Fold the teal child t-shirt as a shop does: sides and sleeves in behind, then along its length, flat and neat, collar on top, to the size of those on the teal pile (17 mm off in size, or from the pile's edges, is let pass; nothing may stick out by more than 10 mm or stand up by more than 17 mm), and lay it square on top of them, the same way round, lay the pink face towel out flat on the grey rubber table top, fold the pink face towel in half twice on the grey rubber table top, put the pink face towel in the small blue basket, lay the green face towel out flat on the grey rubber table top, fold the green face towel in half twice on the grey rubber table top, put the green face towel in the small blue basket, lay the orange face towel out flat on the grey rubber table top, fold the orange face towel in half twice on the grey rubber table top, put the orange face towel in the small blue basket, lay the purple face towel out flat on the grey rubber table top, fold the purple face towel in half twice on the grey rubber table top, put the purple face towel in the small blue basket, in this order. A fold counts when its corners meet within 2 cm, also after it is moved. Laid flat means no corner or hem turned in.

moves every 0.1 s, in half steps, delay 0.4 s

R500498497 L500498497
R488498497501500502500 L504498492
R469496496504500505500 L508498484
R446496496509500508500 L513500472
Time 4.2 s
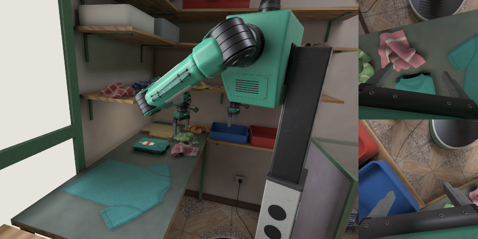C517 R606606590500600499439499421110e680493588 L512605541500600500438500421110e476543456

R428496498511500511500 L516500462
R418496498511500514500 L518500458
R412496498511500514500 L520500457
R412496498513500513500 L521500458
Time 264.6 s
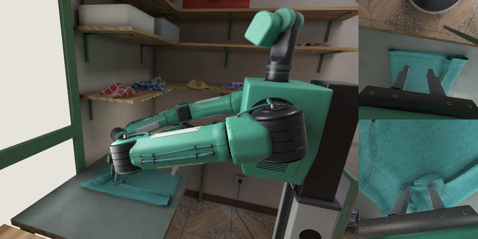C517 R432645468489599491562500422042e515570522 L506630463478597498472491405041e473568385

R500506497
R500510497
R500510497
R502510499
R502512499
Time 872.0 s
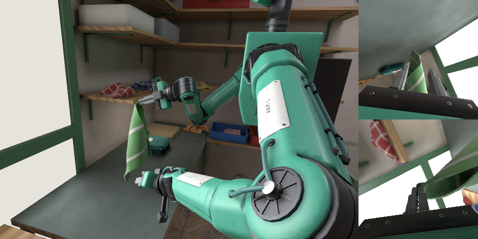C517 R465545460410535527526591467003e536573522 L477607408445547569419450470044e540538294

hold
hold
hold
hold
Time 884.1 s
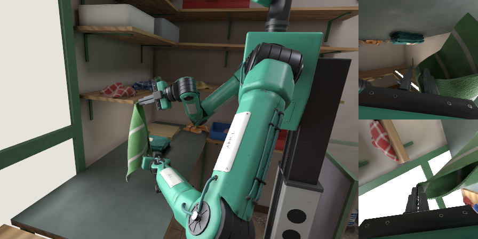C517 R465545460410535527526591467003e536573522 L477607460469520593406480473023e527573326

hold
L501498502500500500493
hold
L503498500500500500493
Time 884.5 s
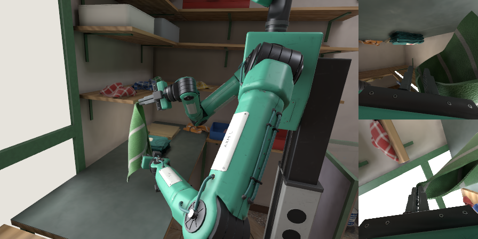C517 R465545460410535527526591467003e536573522 L476607462469520593406480473023e526573327

hold
L504498502500500500497
hold
L501498502498500501497
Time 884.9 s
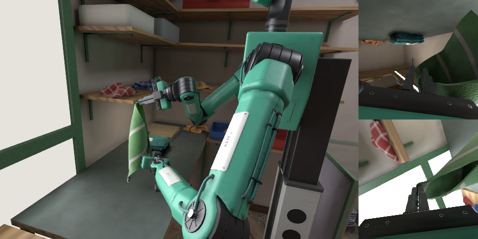C517 R465545460410535527526591467003e536573522 L476607462469520593406480473016e525573327

hold
L503498500
L504498502500500500504
hold
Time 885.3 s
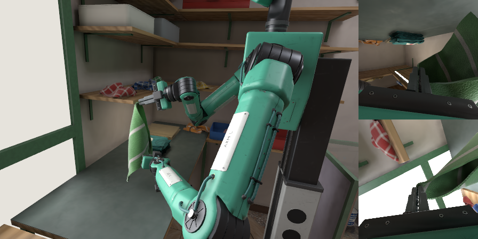C517 R465545460410535527526591467003e536573522 L476607462469520593406480473003e526573327

hold
hold
hold
hold
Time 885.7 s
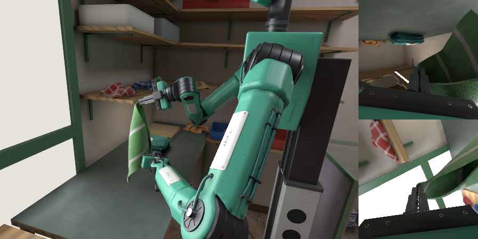C517 R465545460410535527526591467003e536573522 L476607462469521593406479473003e525573327

hold
hold
R504498502492500503500 L504496495500500503500
R504500505485502504500 L506490488498498504500
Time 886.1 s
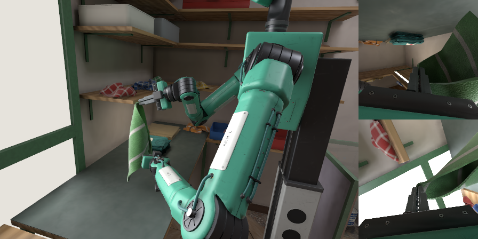C517 R465545460410535527526591467003e536573522 L476607462469521593406480473003e525573327

R505500506479504506500 L508486484496496505500
R505502506473506508500 L508482481495496506500
R506502508471506508500 L508482478495496506500
R506502508471506508500 L507482479495494506500
R503502508469506509500 L507482479495494509500
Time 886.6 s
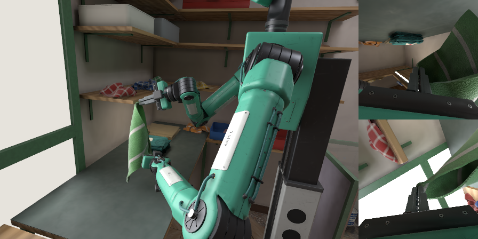C517 R465545460410535525524589460003e538574522 L477606460468521592407477473003e526572325

R505502506470504511500e524518502 L505482481495496509500e494478482
R506502508472504509500e522516503 L505484481493496508500
R505502509471506508500e526518498 L505484484495496506500
R505502509471506508500 L503484485496494508500
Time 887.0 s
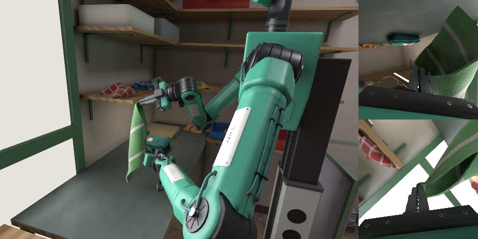C517 R466546461409535522517579441003e543579521 L478603455463523590409472470003e525568321

R506502508472506509500 L503484485495494509500
R506502508472504509500 L501484484493496508500
R505504509471504508500 L497484487495496506500
R505504509471504505500 L496486488493494508500
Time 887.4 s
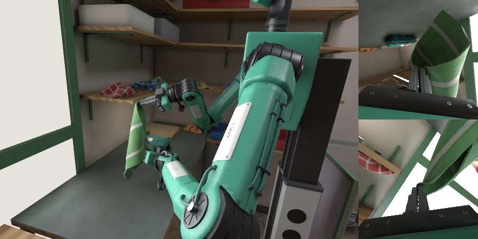C517 R466547463408534518510566426003e549583521 L478600452460525588411466469003e524563316

R506504511470504503500 L497486490492492509500
R507506509470504501500 L497486490491492507500
R505506509470504501500 L497486490491492507500
R505504509470504501500 L494486489491492507500
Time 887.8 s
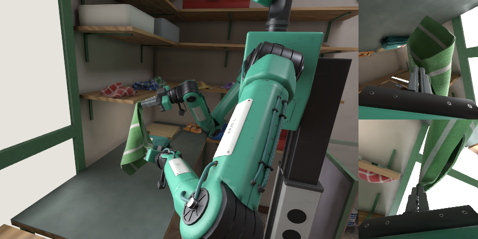C517 R467548465406532514503546412003e555587519 L478597448454526585415459467003e524559314

R507504509468504502500e524512492 L494488489491490507500
R506504511468504502500 L493488491491490507500
R506506511470504501500 L494488492491492507500
R506506511470504501500 L494488492491492507500
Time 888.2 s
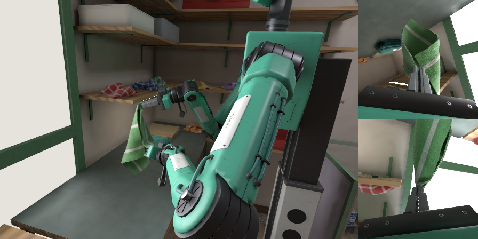C517 R467549466407535509500525403003e562591517 L477594445448529580420452465003e521555313

R505506509470504501500 L494488489491492507500
R506506511470504501500 L494488489489492509500
R506504511468504502500 L494488492491492507500e485492504
R506504511468504502500 L492488493491492507500
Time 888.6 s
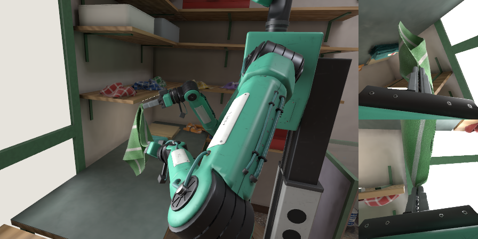C517 R468550468407536504498505400003e567594515 L475592443442531575424446463003e519554312

R504506512470504501500 L492488493491492507500
R504506512470504501500 L492488493491492507500
R506506511473504501500 L494488492491492507500
R505502506483502501500
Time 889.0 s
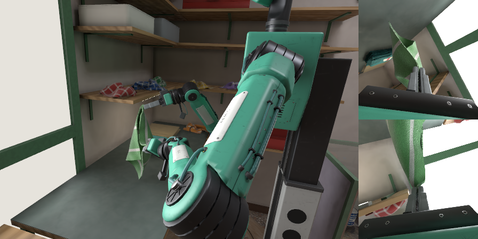C517 R468552470407535497494478403003e574597512 L473589440435533568430439463003e517552313

L500496500
hold
hold
hold
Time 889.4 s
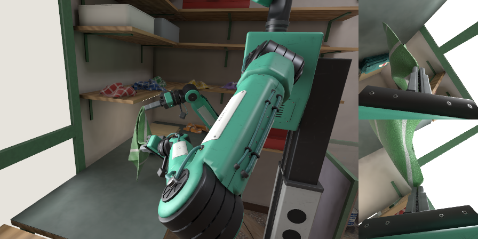C517 R469554473406535493492459409003e580599508 L471587438429535562435433464003e515552314

R505502506486502501500e510502500 L499492498495496504500
R506504511473504501500 L495488494491492507500
R507506512470504501500 L494486495491492507500
R506504511470504501500 L494486495491492507500
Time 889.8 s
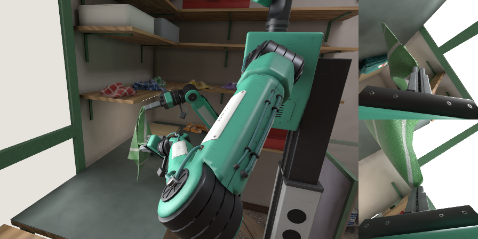C517 R469554473406535492492458410003e580599508 L471587438429535562435433464003e515552314

R503504510468504502500 L492486493492492509500
R504506512470504501500 L494486492491492507500
R506508511472504499500 L494486495489494506500
R506506511470504498500 L494486495489496506500
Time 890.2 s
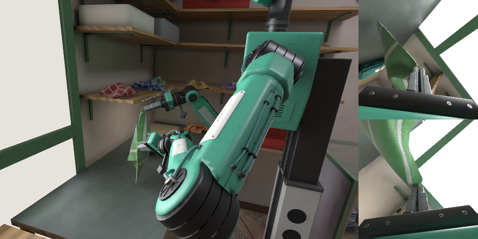C517 R469555474406533488490442419003e584600506 L469585437425535556440428465003e514552315

R506506511469504493500 L494486495490498503500
R506506511470502491500 L494486495488500501500
R506508511471502489500 L494486495488500501500
R504508512471502489500 L495484496488500501500
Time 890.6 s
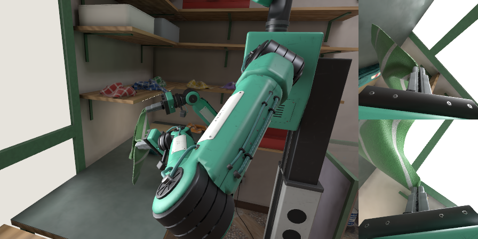C517 R469557476406530484487425435003e590601502 L467583435421535550445423467003e513553316

R504506512471504492500e501500492 L493484498488500501500
R506506511471504492500e503500490 L492486496488500501500
R506506511471502489500e502498486 L492486496488500501500
R506506511471502489500e501498484 L492484496490500503500
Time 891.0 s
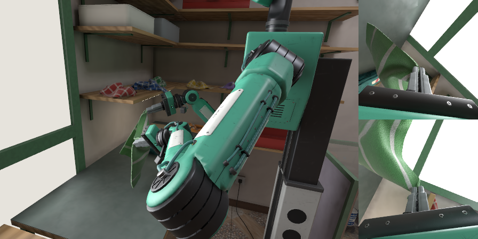C517 R470558478408532479481415451003e591601498 L465580434420538547446420473003e511551316

R506506511471502492500e502498483 L492484496488500501500
R506506511471502492500e502500483 L493486498488500501500
R504506512471504489500 L492484499488500501500
R504508512471504489500 L490484497488500501500
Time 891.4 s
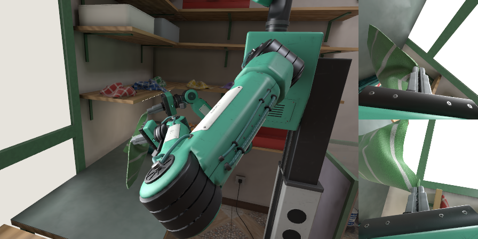C517 R470560481410534473473407473003e592601496 L463577433420541543447417481003e508549317

R506508511471502492500 L490484497490500500500
R506506511471502492500 L490484497488500501500
R504504512470504491500 L492484499488500501500
R504506512470504491500e499502508 L492484499488500501500
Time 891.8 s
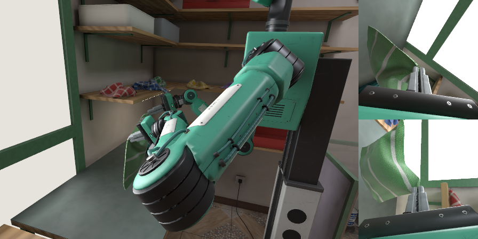C517 R471562483412534468466406495003e592600492 L460574432419544539448416488003e505547318

R504506512471502489500e503504530 L490484497488500501500
R505506514473502491500e501502517 L489484499488500501500
R505506514471502492500 L490482500488500501500
R506506511471502492500 L492484499490500503500
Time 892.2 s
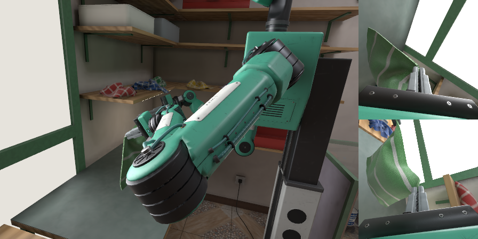C517 R471564485413532462459410517003e593600488 L458571431419547535448415495003e503544319

R503504508478502492500 L493486498491500502500
R502502506485502494500 L496490498
R504500505
L502496503498502501500
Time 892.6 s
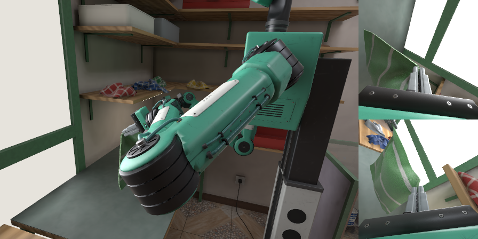C517 R472566487415530457454417533003e594601491 L455569431419549532449414502003e500543321

hold
hold
hold
hold
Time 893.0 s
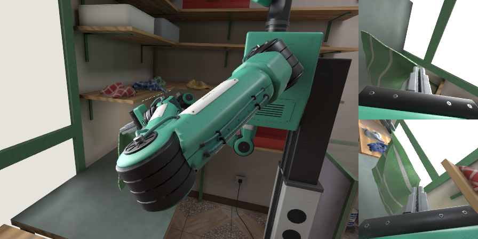C517 R472567488416528454451424543003e593600489 L454567430419550530449414505003e498541321

hold
R495502504500494503500 L496502501500498503500
R489506506502488509500 L488506504502498506500
R480510510504482512500 L481512508502500509500
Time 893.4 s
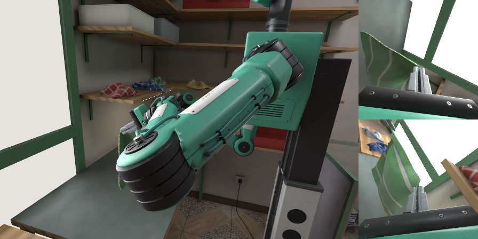C517 R472567489416528454451424543003e593600489 L454567430419550530450414506003e498541321

R477514513505478514500 L473514508503500510500
R474518512507478515500 L471516508504498512500e499508508
R473518511507478515500 L471516508504498512500
R473518511507476515500 L471516508501498512500
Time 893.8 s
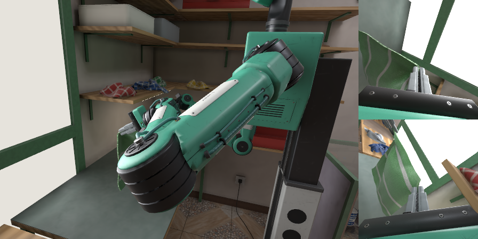C517 R470568489417525450452422539003e592601492 L452568431417547530452413504003e499542322

R473518511508476514500 L469518509501498512500
R470518513508478517500 L469518512504498512500
R465520514508480519500 L464518513504500512500
R461520515508482519500 L460518514503500513500
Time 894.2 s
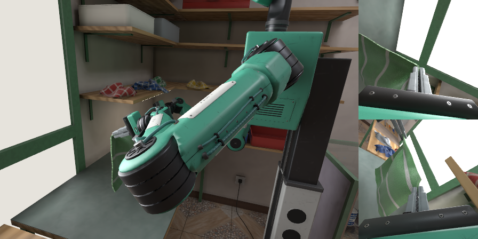C517 R463572491425520437455415527003e588600504 L445572432413539530459409502003e499544323

R458518515506482521500 L457518513503498513500
R464520513506482521500 L464518513504498512500
R475524510509482521500 L475520510503500510500
R500526503514482515500 L497526502501500504500
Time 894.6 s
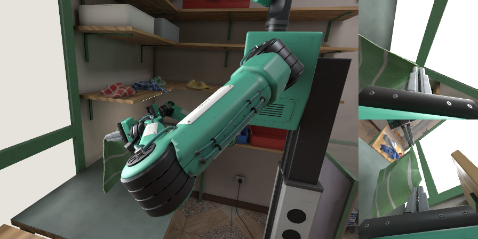C517 R456577494434514426463408515003e580598514 L436576435410531530467406499003e499548326

R522530496517482509500 L522532496499500496500e504506499
R544534488521482507500 L544534488497500490500
R558538483522482503500 L558538483496502488500
R561546483523486500500 L561548483496502485500
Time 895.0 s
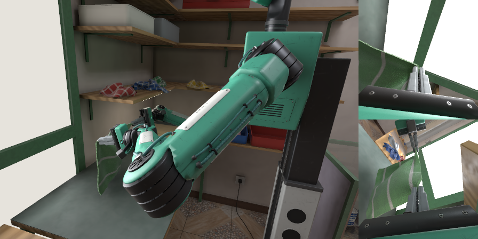C517 R448582496443509418476403505003e569594518 L428581437407523530475403497003e498553331

R557552486522490498500 L556554484496502485500
R557560486522492496500 L555560485495502486500
R559564485522492496500 L556562484495500486500e515510493
R559566485522492496500 L559564485496500485500
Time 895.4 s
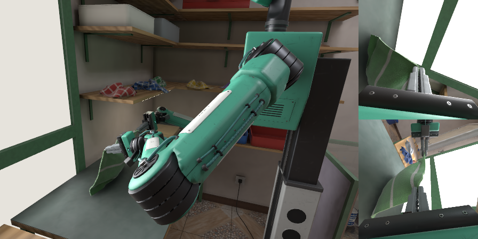C517 R458590493453521414480403487003e573594523 L438590434410531530467406499003e501554328

R558564483522492496500 L559564485496502485500
R559562485519492495500 L559562485496502485500
R559560485516492495500 L558560483496502488500
R559562485516492495500 L558560483497502490500
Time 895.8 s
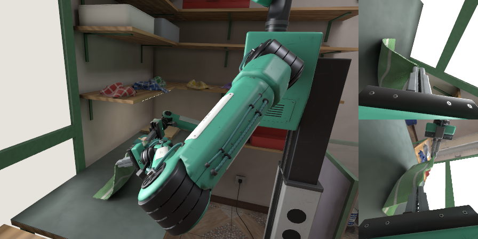C517 R468602490458534416479406472003e583597525 L448602431413540530459409502003e506556326

R558560483518492496500e539506495 L559558485497500490500e518514496
R561556483518494496500 L561556483495500491500e516512498
R562554482516494495500 L562554482495502491500
R565550482516496495500 L565550482497502490500
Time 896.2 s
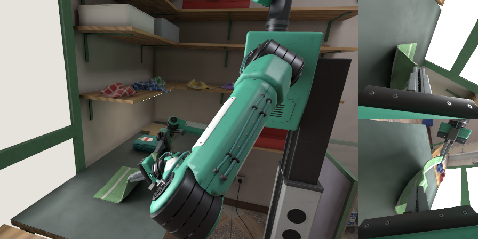C517 R482618486465549420478413456003e593598527 L462618427419550529449414506003e511560324

R566548481516498495500 L568548483499502488500
R569542482515500493500 L569544482497500490500
R568538480514500495500 L568538480495500491500
R555530485510500497500 L556526484497502492500e514504495
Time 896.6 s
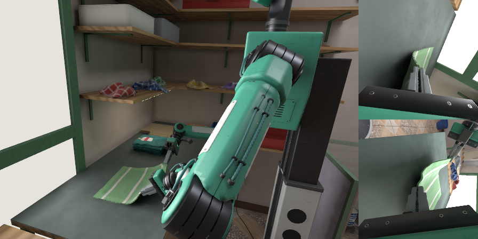C517 R495631482471560425478420444003e603599526 L475630423423557529443418508003e516563322

R538520491508500497500 L538516491499502496500e506500495
R519510495 L519508495500500497500e503502498
Le500502500
hold
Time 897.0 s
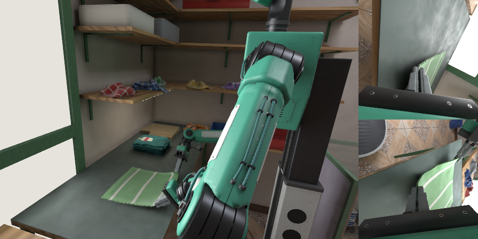C517 R510640478473569432475427436003e616599525 L489640419428563528437423510003e522565321

hold
hold
hold
hold
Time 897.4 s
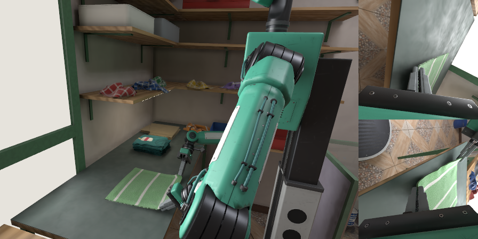C517 R513642477474571434474429434003e620599524 L493641418429564528436424510003e523566320

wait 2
R501500502500500500511 L500498497500500500511
R502500503500500500514 L502498493498500501514
R505498514 L515496491
R508496524501500502503 L531496488500500500503
R509492528 L534490489500500497500
R511486527502500499503 L530482489499502496503
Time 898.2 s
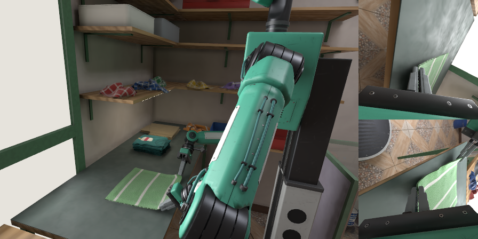C517 R513642477474571434474429435012e620599524 L493641418429564528436424510007e523565320

R508470524505502496500 L524470492497502490500
R505456519509504495505 L512458496496502485505
R493448513515508493500e487500503 L488448501494502479500
R482446509521510491500e469504496 L472446509492502476500
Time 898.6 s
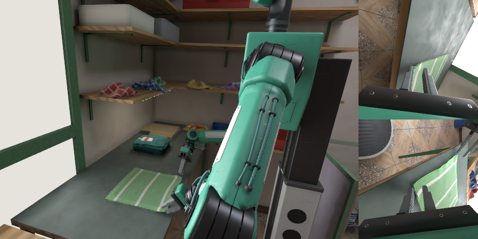C517 R514641481474571434474429434020e621598527 L498640415429565528435425511020e525565318

R478452504518508494500 L466452511493502478500
R481464502512506496500 L469464509495502484500
R492480499 L484480505
R500492500502502499503 L497492502500500497503
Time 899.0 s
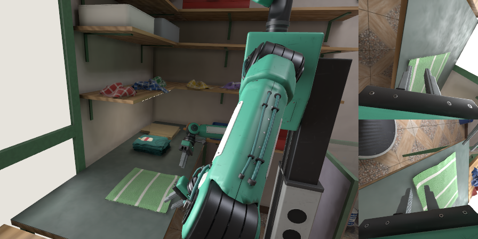C517 R514633485474576440469435430028e621597529 L500632414437573527428433514028e522559314

hold
R503500500
hold
hold
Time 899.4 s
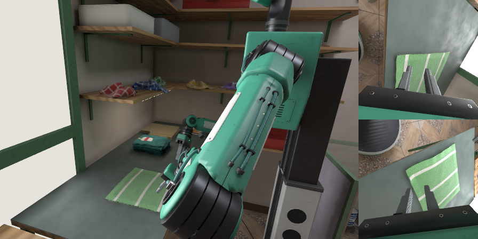C517 R510625486475583449463444426028e614598529 L493625416447581524420443518028e516553314

hold
hold
R496496501503492500500 L495496504499500498500
R487492503507484502500 L488494507498500494500
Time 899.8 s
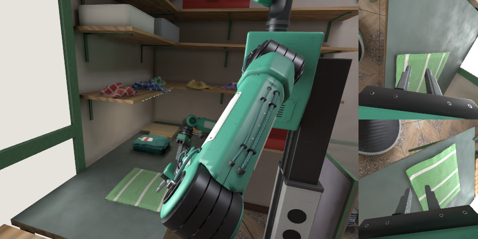C517 R510625486475583450463444426031e614598529 L493624416448582525420443517031e516553314

R478492504510476503500 L477494510497502492500
R472492504511472504500 L472494509495502491500
R471490505512470506500 L470494511497500490500
R472490504512470506500 L470494511497500490500e471488515
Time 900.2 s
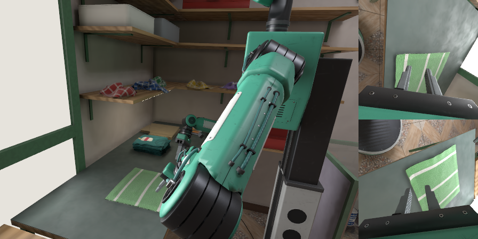C517 R509625486477583450466445424031e613598529 L492624416448582524419444518031e515553315

R471492505511470504500 L470494511496502488500
R468494505511468504500 L469496512496502488500
R468496505514468505500 L467498513497502490500
R469496506514470505500 L466498511497500490500
